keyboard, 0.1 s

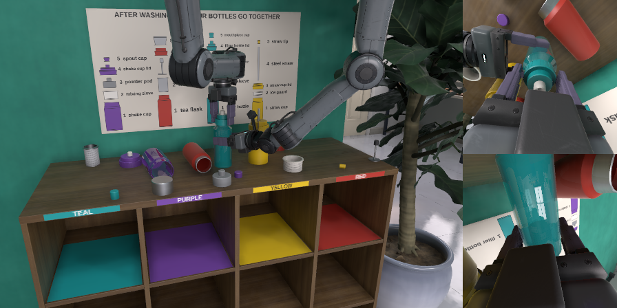R -32 348 1222, -77 14 63, -63 -1 -77, 67. L -33 279 1223, 0 100 0, -79 0 62, 65. Base. Camera 1354, 0 32 95, 100 0 0

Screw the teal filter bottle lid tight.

R> x10 L> d1 q1 x40
